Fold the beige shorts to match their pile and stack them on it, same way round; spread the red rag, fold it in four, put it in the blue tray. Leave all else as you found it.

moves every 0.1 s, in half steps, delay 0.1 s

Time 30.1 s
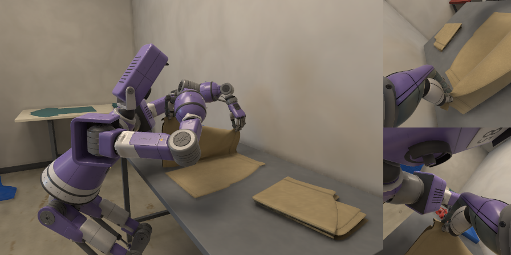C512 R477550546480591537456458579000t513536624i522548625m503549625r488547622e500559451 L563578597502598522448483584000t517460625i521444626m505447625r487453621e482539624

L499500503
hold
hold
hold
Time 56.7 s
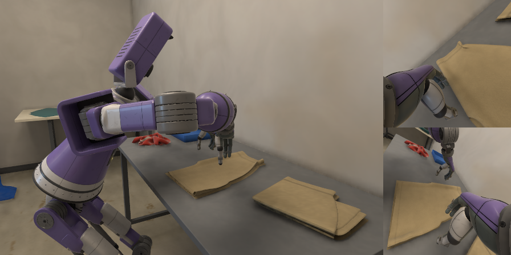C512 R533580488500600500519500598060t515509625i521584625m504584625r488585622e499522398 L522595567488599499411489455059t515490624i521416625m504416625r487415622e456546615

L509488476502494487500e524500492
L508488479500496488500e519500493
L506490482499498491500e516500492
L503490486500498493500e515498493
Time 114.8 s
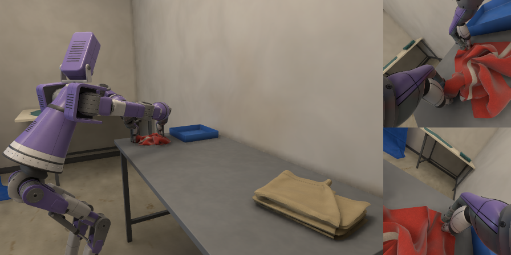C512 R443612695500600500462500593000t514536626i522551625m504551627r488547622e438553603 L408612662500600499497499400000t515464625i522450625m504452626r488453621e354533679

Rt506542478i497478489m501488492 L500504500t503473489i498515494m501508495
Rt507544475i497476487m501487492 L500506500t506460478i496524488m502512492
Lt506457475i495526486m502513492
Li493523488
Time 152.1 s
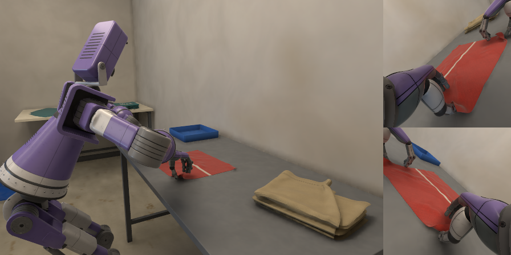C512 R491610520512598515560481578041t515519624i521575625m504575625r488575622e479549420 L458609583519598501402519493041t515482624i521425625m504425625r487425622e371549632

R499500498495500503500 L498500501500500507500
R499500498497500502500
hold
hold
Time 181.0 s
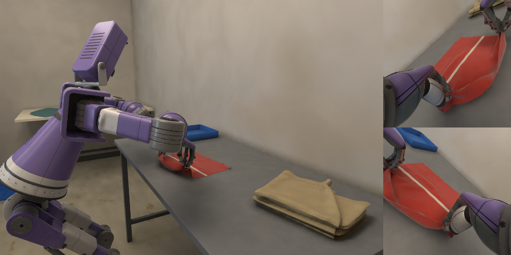C512 R496601525498600498570503571000t513540624i517549625m503549625r488547622e488544434 L464605579496600499402496478000t515456622i521444625m503447624r487449622e390548630

R527470521498504504500e513478525 L518478514499492506500
R527470521497504502500 L520480513499492506500
R526472519497504502500 L518482514499492503500
R525474517498504504500 L516482511499492503500
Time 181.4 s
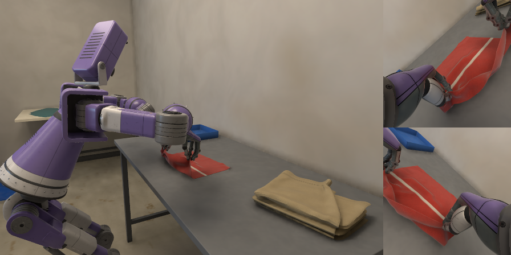C512 R502594530495600495572507569000t513540624i517549625m503549625r488547622e491540439 L468600582493600498404492472000t516455622i524445625m504447624r487450622e393545630

R525472517498504504500 L516482511498494504500
R522476517497502502500 L515484509499494506500
R519478516497502502500 L514486510499494503500
R514486510 L509490506501496502500e509486499
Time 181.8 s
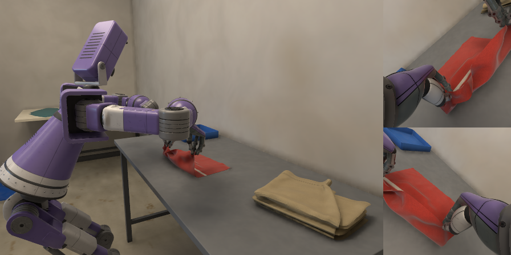C512 R507588533493600493573510567000t513540624i517549625m503549625r488547622e493538443 L471597584490599497406489468000t516455622i524445625m504447624r487450622e396544629

hold
hold
hold
hold
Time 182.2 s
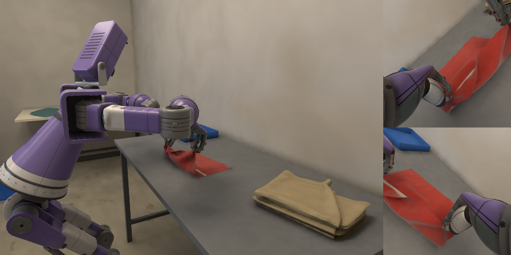C512 R508587534492599493574511567000t513540624i517549625m503549625r488547622e494537445 L472596585489599497406489466000t516455622i524445625m504447624r487450622e397542629

hold
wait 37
R509496506498502501500 L508496505498498501500
R516492511496502505500 L514492510498494504500
R522490517494502506500 L516490514497494507500
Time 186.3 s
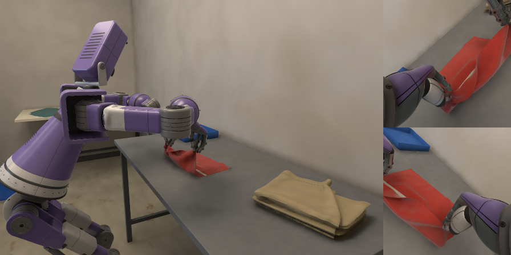C512 R509587535492599492574511566000t513540624i517549625m503549625r488547622e494537446 L472595585489599496407488466000t516455622i524445625m504447624r487450622e397542629

R524492516494504506500 L516492514495494508500
R525492517496504505500 L518494514495492508500
R526494519494504506500 L518496514497492507500
R526500519494504506500 L518498514498492508500
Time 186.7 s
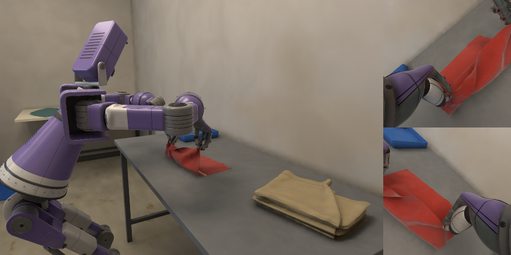C512 R513585538487599489575517564000t513540624i517549625m503549625r488547622e496536452 L475594588484599493409483462000t516455622i524445625m504447624r487450622e400541628

R526504519494504509500e507492538 L518500514496492509500
R526510519494502509500 L518506514494492509500
R527514521494502506500 L518510514494492509500
R526522519494504506500 L518516514496492509500
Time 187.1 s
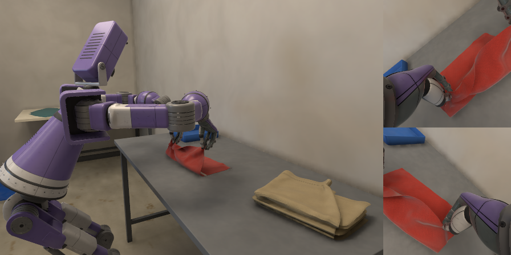C512 R519586542480597484575525561000t513540624i517549625m503549625r488547622e497535459 L479594591478597488413475457000t516455622i524445625m504447624r487450622e404541627

R528528518494504509500 L517520513496492509500
R525532517494504509500 L516522514495492510500
R525534517494504509500 L517522513494492509500
R525532517493504507500 L518522514495492508500
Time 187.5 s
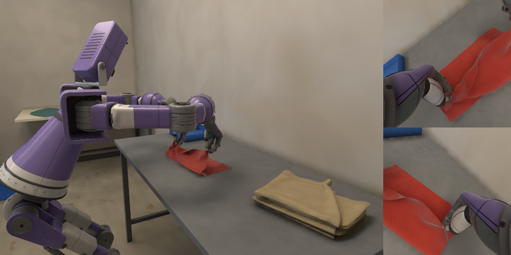C512 R524592546474595480575532558000t513540624i517549625m503549625r488547622e498537467 L483598594472594483418467453000t516455622i524445625m504447624r487450622e408542625

R525530517493502507500 L517520513495494508500
R525528517494502506500 L516520514495494508500
R525526517494504506500 L515518512495492508500
R522524517495504508500 L515518512495492508500
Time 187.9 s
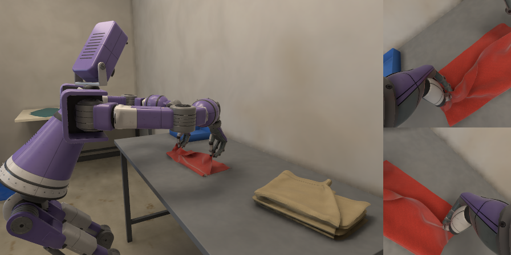C512 R529598550468592477574539555000t513540624i517549625m503549625r488547622e497540477 L486602596467592478422461451000t516455622i524445625m504447624r487450622e412544622

R522526517495504508500 L516518511495494508500e520500487
R521524515496502505500 L515516512497494507500
R521522515496502505500 L515514512496494505500
R521520515496502505500 L512516511496494505500
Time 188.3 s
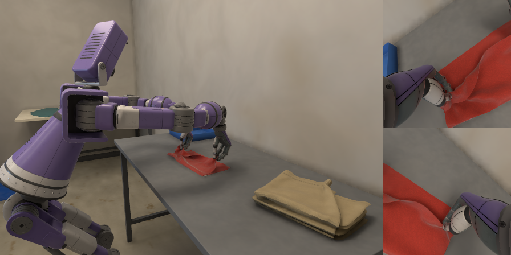C512 R534603553463589474573545552000t513540624i517549625m503549625r488547622e496543487 L489606598463589474427455448000t516455622i524445625m504447624r487450622e416545620

R518520514495502503500 L512514509496494505500
R517520513497502502500 L511514507498494504500
R515516509498502504500 L510512508498496504500
R508510505
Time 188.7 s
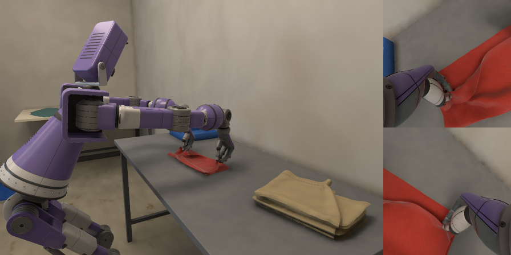C512 R537607555459587472572549549000t513540624i517549625m503549625r488547622e492545499 L492609600462587469431451447000t516455622i524445625m504447624r487450622e419547617

hold
hold
hold
hold
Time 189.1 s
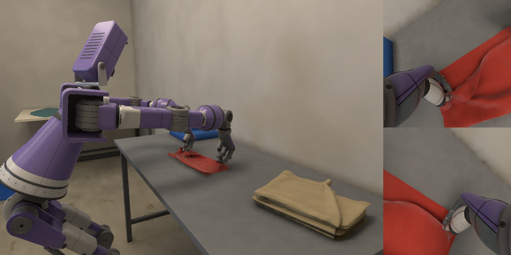C512 R538608556459587472572550549000t513540624i517549625m503549625r488547622e490545503 L492609600461587469432450447000t516455622i524445625m504447624r487450622e420547617

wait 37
R504500502501500497500 L501500502502500499500
R505500504502500496500 L504500502503500498500
R507500503505500492500 L504500502502500496500
R507502503506500491500 L506502501504500495500
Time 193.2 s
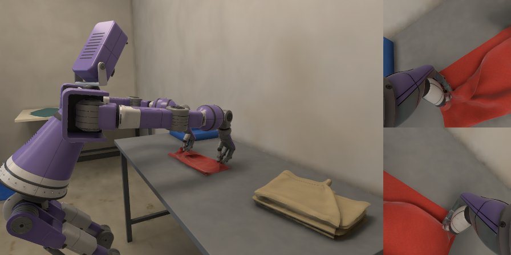C512 R538608556460587472572549549000t513540624i517549625m503549625r488547622e490545503 L492609601462587470431451446000t516455622i524445625m504447624r487450622e420547617

R509502504506502491500 L504502502506498494500
R508502505506500491500 L506500501506500494500
R510502505505500490500 L506500506506500494500
R509502504505500490500 L507500503504500495500
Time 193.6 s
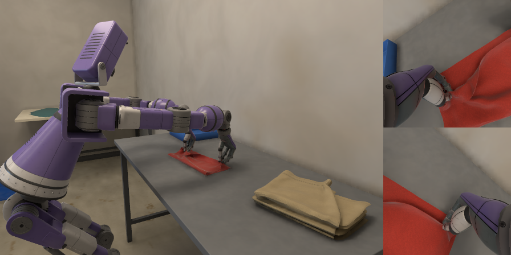C512 R540608557466591477575541551000t513540624i517549625m503549625r488547622e492546498 L493609601465590473430456444000t516455622i524445625m504447624r487450622e419547617

R508502505506500491500 L506502501504500495500
R508502505507500493500 L506502501504500495500
R507502503506500494500e505494490 L504500502504500495500
R507500503505500492500 L504500502504500495500
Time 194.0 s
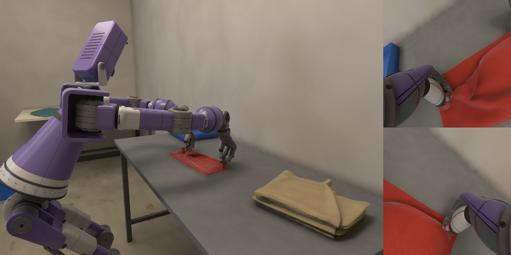C512 R542609558472594481578534553000t513540624i517549625m503549625r488547622e493546495 L495610602468592476428460443000t516455622i524445625m504447624r487450622e419547617

hold
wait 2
R500500500
Rt504518493i502488495m502496497r500501500 Lt502482491i496514494m501505497r500499500
R500500500502500499500t503506497i503498499m501505499r499509501 L501498502502500499500t500496497i497503498m500496500r499491501
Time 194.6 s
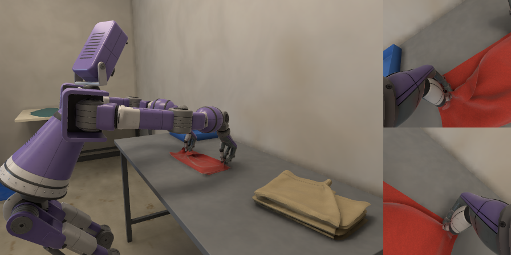C512 R543609559475595483579531553000t513540624i517549625m503549625r488547622e494545493 L495610602470593477427463442000t516455622i524445625m504447624r487450622e418547618

R503500501502500496500t502490500i503513501m501513500r499517501 L502498503502500496500t499516502i498489500m500485501r500479501
R503500501504500495500t502483500i502523501m500516500r499525501 L502498503502500496500t500525503i499482501m500484501r500476501
R503500501506500494500t502481501i502518499m500515500r500518500 L504498502502500496500t500528503i500481501m500483501r501484499
R501500502506500494500t500488500i501514499m500512500r501509498 L503498501504500495500t500515501i500489500
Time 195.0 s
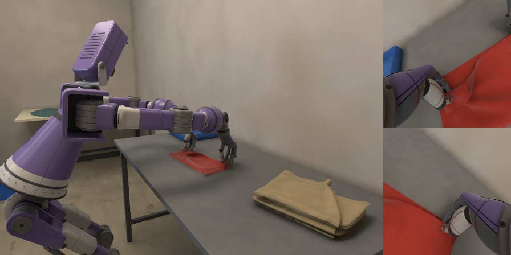C512 R544609559477596484580528554012t515533624i520559626m504560625r487563623e494545491 L496610603472594478427465442016t515466623i521436625m504435625r487432623e418547618

R503500501503500493500t500496500i501505499 L503498501504500495500i500497500r500498499
R503500501503500493500i500502500 L502498503504500495500
R501500502505500492500r500501500 L502498503504500495500t500499500
R502502499506500494500 L502498503504500495500
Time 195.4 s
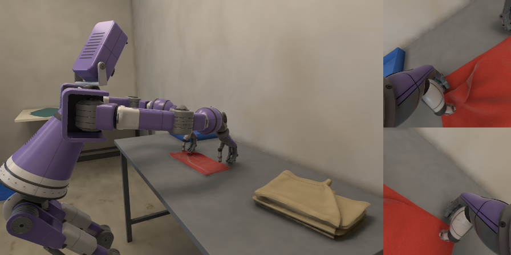C512 R544609559481597487581523555035t515521624i521572625m504572625r488572621e495545488 L496609603475595481425469441041t515481624i521425626m504425625r487425622e417547618

R502502499504500495500 L504498502504500495500
R503500501504500495500 L504498502502500496500
R501500502504500495500 L503498501502500496500
R501500502504500495500 L501498502502500496500
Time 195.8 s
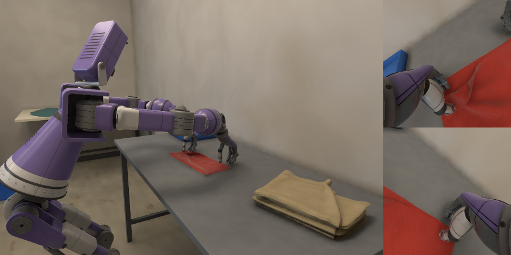C512 R545609560486598490581517555035t515522624i521572625m504572625r488573621e496546486 L497609604478596483424473440040t515481624i521426626m504425625r487425622e417547619

R503500501502500496500 L501498502502500496500
hold
hold
L502496496502498496500t500501500i500499500m500499500r500499500
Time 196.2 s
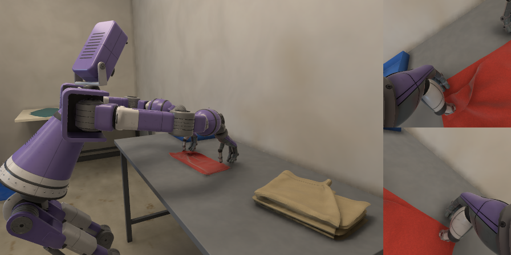C512 R545609560488599492582514556035t515522624i521572625m504572625r488573621e496546484 L498608604481597485424475440040t515481624i521426626m504425625r487425622e416547619

L505490492505498492500t500507500i500493500m500493500r500493500
L507484489508496490500t500513500i500488500m500488500r500488500
L508484486510496489500t500514500i500487500m500487500r500487500
L508484486511496488500
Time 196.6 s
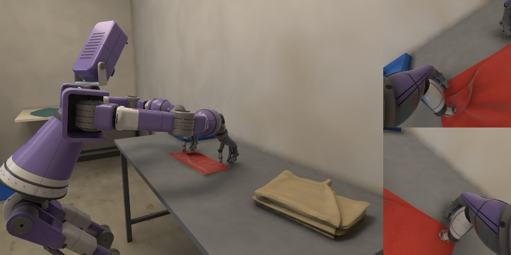C512 R545609560488599492582514556035t515522624i521572625m504572625r488573621e496546484 L499607603485598488424481438052t515486625i521419626m504419626r487419622e416546620

L509484485511494488500e508488497
L510486482512494485500
L510488482512494485500
L510492482514494484500
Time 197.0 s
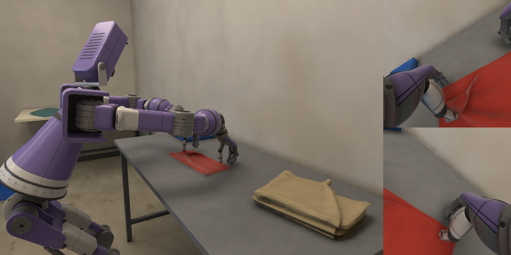C512 R545609560488599492582514556035t515522624i521572625m504572625r488573621e496546484 L501604600495600495425493434070t515496624i521411626m504411626r487411622e417545619

L512496481514494484500
L511500477515492486500
L513502475513490487500
L513504475513490487500
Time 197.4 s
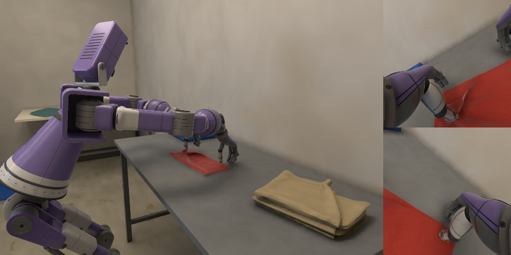C512 R545609560488599492582514556035t515522624i521572625m504572625r488573621e496546484 L503602596506600505429508430070t515496624i521411626m504411625r487411622e419546617

L512504478513492487500
L510504482514492489500
L509506485513492490500
L506510491509494492500
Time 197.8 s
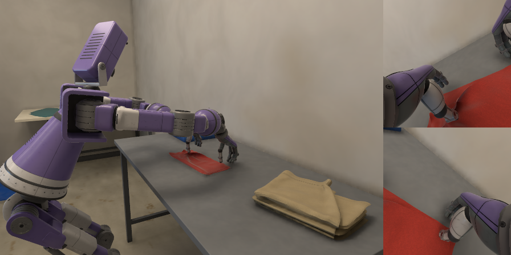C512 R545609560488599492582514556035t515522624i521572625m504572625r488573621e496546484 L506603592514598516435521427070t515496624i521411626m504411625r487411622e424548613

L505516497507496493500
L506524501e506508491
L505528504
L504520502
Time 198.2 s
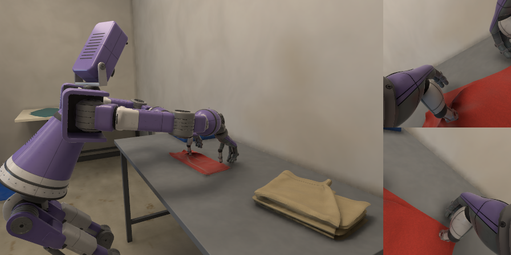C512 R545609560488599492582514556035t515522624i521572625m504572625r488573621e496546484 L508606591518596521438528427070t515496624i521411626m504411625r487411622e427551610

hold
hold
hold
L503500508500498500500
L504500514
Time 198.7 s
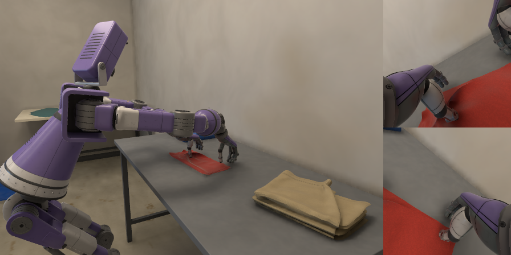C512 R545609560488599492582514556035t515522624i521572625m504572625r488573621e496546484 L508609592518596521438528427070t515496624i521411626m504411625r487411622e427552610

L506500517
L504500518
L505500520
L507500522
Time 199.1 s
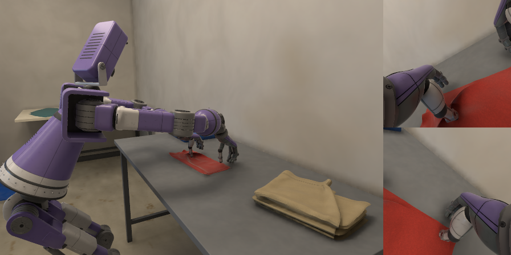C512 R545609560488599492582514556035t515522624i521572625m504572625r488573621e496546484 L509609594518596521439528426070t515496624i521411626m504411625r487411622e426552610

L507500522498500501500
L505500523
L505500523
L505500523
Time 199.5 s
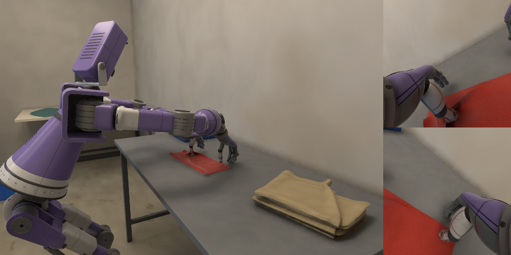C512 R545609560488599492582514556035t515522624i521572625m504572625r488573621e496546484 L511609599517596521439527426070t515496624i521411626m504411625r487411622e425551611

L503500524
L503500524
L502500527e494494506
L504500526e494490506
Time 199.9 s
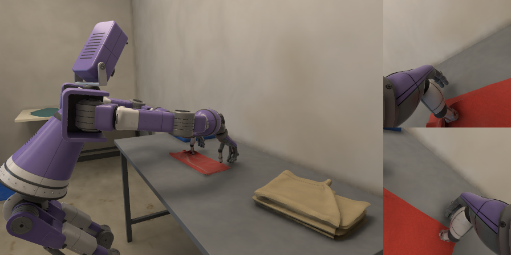C512 R545609560488599492582514556035t515522624i521572625m504572625r488573621e496546484 L511609604517596521439527426070t515496624i521411626m504411625r487411622e424551613

L502498527
L501500525
L502500527
L504500526
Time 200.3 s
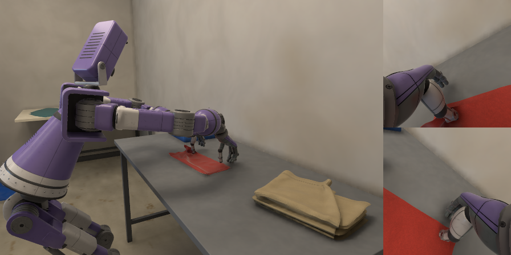C512 R545609560488599492582514556035t515522624i521572625m504572625r488573621e496546484 L512609610517596521439527426070t515496624i521411626m504411625r487411622e422550614

L504500526
L504500526
L505500527
L505500527
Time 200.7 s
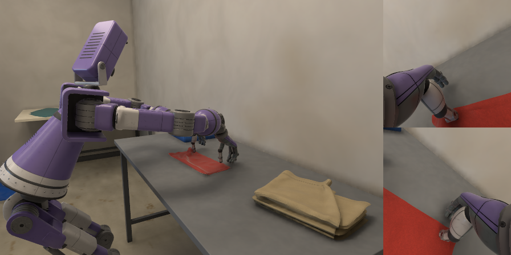C512 R545609560488599492582514556035t515522624i521572625m504572625r488573621e496546484 L513609615517596521439527426070t515496624i521411626m504411625r487411622e421550615

L504500526
L503500524
L504498521
L504498518
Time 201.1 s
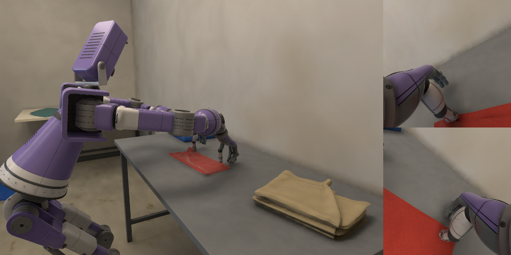C512 R545609560488599492582514556035t515522624i521572625m504572625r488573621e496546484 L514609620517596521439527426070t515496624i521411626m504411625r487411622e420550616

L506494517
L505490516
L504484514
L503484512
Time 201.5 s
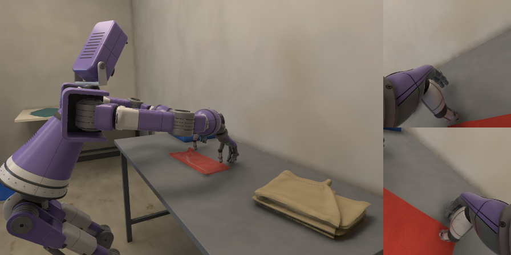C512 R545609560488599492582514556035t515522624i521572625m504572625r488573621e496546484 L515607624517596521439527426070t515496624i521411626m504411625r487411622e420549616

L503482512e502482503
L503484512e498486504
Le501492502
hold
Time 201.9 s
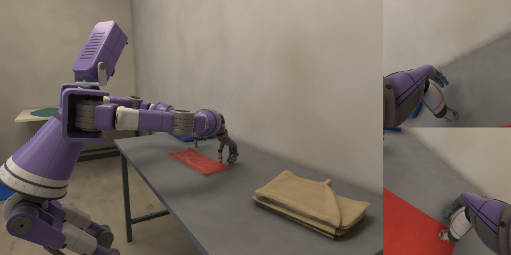C512 R545609560488599492582514556035t515522624i521572625m504572625r488573621e496546484 L515604627517596521439527426070t515496624i521411626m504411625r487411622e420547617

hold
L500498500
R497500499t500497500i500504500m500504500r500503500 Lt500497500i500501500m500503500r500503500
R493494497501494497500t500491500i500509500m500509500r500509500 L500496496498508501500t500495500i500503500m500505500r500505500
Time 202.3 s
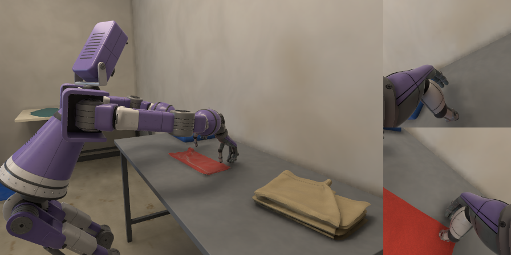C512 R545609560488599492582514556035t515522624i521572625m504572625r488573621e496546484 L516603627517596521439527426070t515496624i521411626m504411625r487411622e420546617

R487486494502486496500t500490500i500509500m500509500r500509500 L497492492498516504500t500495500r500505500
R483478492505482497500t500493500 L497488492498520504500t500495500i500503500m500505500r500505500
R480476494505480497500 L498486489498522504500t500496500i500503500r500503500
R480476494505478497500 L498486489496524505500i500503500
